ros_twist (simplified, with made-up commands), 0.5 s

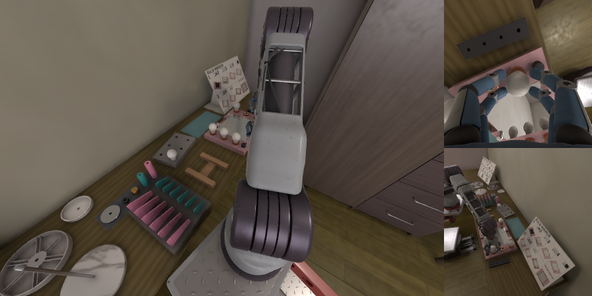R 694 -585 77, 0 0 -100, -98 19 0, 39, tips 18 -27 147, 18 27 146, -18 27 147, -18 -28 147. Base. Camera 296 132 571, 49 -50 -72, -71 -70 0

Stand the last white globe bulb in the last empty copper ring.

twist: {linear: {x: 0.018, y: 0.105, z: 0.081}, angular: {x: 0.00, y: 0.00, z: 0.64}}
gripper: {position: 0.039}
thumb: {thumb_x: 0.000, thumb_y: 0.000, thumb_z: 0.000}
index: {index_x: 0.000, index_y: 0.000, index_z: 0.000}
middle: {middle_x: 0.000, middle_y: 0.000, middle_z: 0.000}
ring: {ring_x: 0.000, ring_y: 0.000, ring_z: 0.000}
cmd_vel: {linear: {x: 0.000, y: 0.000}, angular: {z: 0.000}}
